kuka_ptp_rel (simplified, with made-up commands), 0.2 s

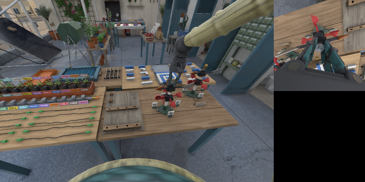R joints 156 20 14 113 -31 -50 51, 663 -233 288, 0 1 -100, 41 91 1, 22. Torso joints 607. Base. Camera 134 -1 677, 75 0 -66, 1 -100 0

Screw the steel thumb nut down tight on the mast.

PTP_REL {A1 1.05, A2 -5.50, A3 -4.44, A4 -0.03, A5 8.23, A6 2.64, A7 17.80}
GRIP(15.1)
